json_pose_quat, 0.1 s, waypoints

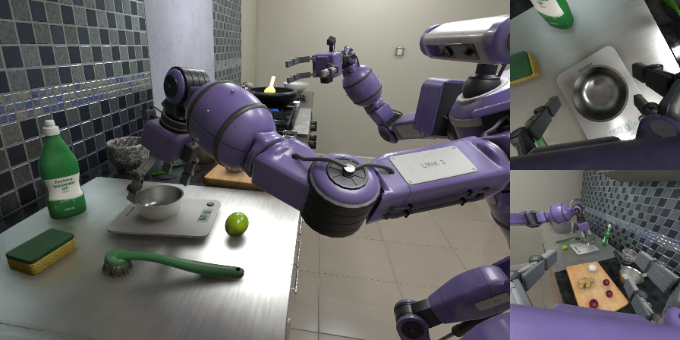R 536 -302 297, 52 83 -17, 84 -54 -3, 128. L 808 216 82, 41 -8 -91, -20 -98 0, 128. Camera 453 816 382, 20 -91 -36, -98 -22 1
{"right": {"position": [0.536, -0.302, 0.297], "rotation": [0.320, -0.675, -0.361, -0.558], "gripper": 0.128}, "left": {"position": [0.808, 0.216, 0.082], "rotation": [0.022, 0.972, -0.099, 0.211], "gripper": 0.128}}

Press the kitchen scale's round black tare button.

{"left": {"position": [0.804, 0.216, 0.099], "rotation": [0.022, 0.972, -0.099, 0.210]}}
